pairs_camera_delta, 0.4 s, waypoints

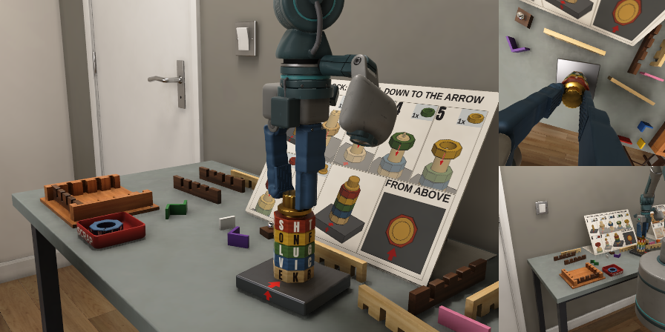R 71 42 679, 0 97 23, 64 18 -75, 31. Base. Camera 340, 0 -97 -24

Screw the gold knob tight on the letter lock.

position x=+1 y=+0 z=+0 rotation rx=+0.1 ry=-0.1 rz=-0.1 grip=+14 | base forward=+0 left=+1 turn_left=+0.0
